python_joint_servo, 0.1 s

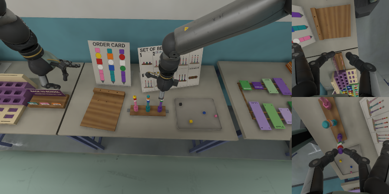R joints 113 11 -133 105 -47 14 -164, 486 -71 198, -1 0 -100, 96 -28 -1, 12, tips 0 -15 145, 23 102 129, 0 15 147, -23 103 129. L joints 131 66 -127 117 -83 15 120, 446 377 334, 0 -1 -100, -95 30 0, 27, tips 0 23 144, 23 -100 131, 0 -22 146, -23 -102 129. Torso joints 854. Base. Head 2 59. Camera 123 4 765, 52 2 -86, 4 -100 0
right.servo_j([1.979, 0.194, -2.327, 1.840, -0.828, 0.236, -2.856])
right.gripper.move(0.012)
right.move_thumb(0.000, -0.015, 0.145)
right.move_index(0.023, 0.102, 0.129)
right.move_middle(0.000, 0.015, 0.147)
right.move_ring(-0.023, 0.103, 0.129)
left.servo_j([2.290, 1.143, -2.218, 2.040, -1.457, 0.258, 2.087])
left.gripper.move(0.027)
left.move_thumb(0.000, 0.023, 0.144)
left.move_index(0.023, -0.100, 0.131)
left.move_middle(0.000, -0.022, 0.146)
left.move_ring(-0.023, -0.102, 0.129)
torso.move(0.854)
base.move(0.000, 0.000, 0.000)
head.move(0.035, 1.023)

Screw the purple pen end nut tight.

right.servo_j([1.959, 0.218, -2.299, 1.840, -0.860, 0.222, -2.682])
right.gripper.move(0.000)
right.move_thumb(0.000, -0.011, 0.144)
right.move_index(0.023, 0.097, 0.134)
right.move_middle(0.000, 0.010, 0.145)
right.move_ring(-0.023, 0.098, 0.132)
left.move_index(0.023, -0.103, 0.129)
